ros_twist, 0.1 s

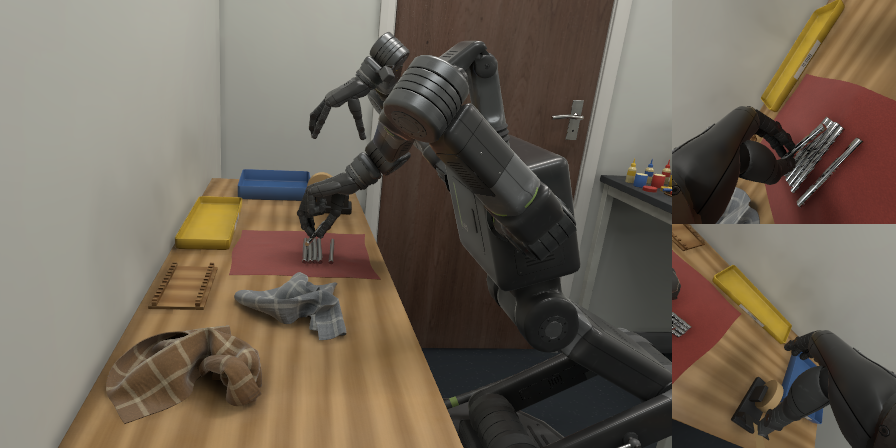R 413 -226 1023, 0 -17 -98, 100 0 0, 96, tips 15 -12 123, 21 106 124, 4 106 125, -13 107 122, -28 104 102. L 471 5 855, 21 14 -97, -93 33 -16, 4, tips 15 -37 124, 24 -56 126, 7 -56 126, -10 -43 56, -22 -42 51. Base. Camera 539 1079 1231, -10 -94 -32, -100 8 6

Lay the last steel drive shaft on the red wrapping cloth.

right_twist: {linear: {x: 0.000, y: 0.000, z: 0.000}, angular: {x: 0.00, y: 0.00, z: 0.00}}
right_gripper: {position: 0.096}
right_thumb: {thumb_x: 0.000, thumb_y: 0.000, thumb_z: 0.000}
right_index: {index_x: 0.000, index_y: 0.000, index_z: 0.000}
right_middle: {middle_x: 0.000, middle_y: 0.000, middle_z: 0.000}
right_ring: {ring_x: 0.000, ring_y: 0.000, ring_z: 0.000}
right_little: {little_x: 0.000, little_y: 0.000, little_z: 0.000}
left_twist: {linear: {x: -0.132, y: -0.014, z: -0.017}, angular: {x: 0.12, y: -0.04, z: 0.62}}
left_gripper: {position: 0.000}
left_thumb: {thumb_x: 0.000, thumb_y: 0.000, thumb_z: 0.000}
left_index: {index_x: 0.000, index_y: 0.000, index_z: 0.000}
left_middle: {middle_x: 0.000, middle_y: 0.000, middle_z: 0.000}
left_ring: {ring_x: 0.000, ring_y: 0.000, ring_z: 0.000}
left_little: {little_x: 0.000, little_y: 0.000, little_z: 0.000}
cmd_vel: {linear: {x: 0.000, y: 0.000}, angular: {z: 0.00}}
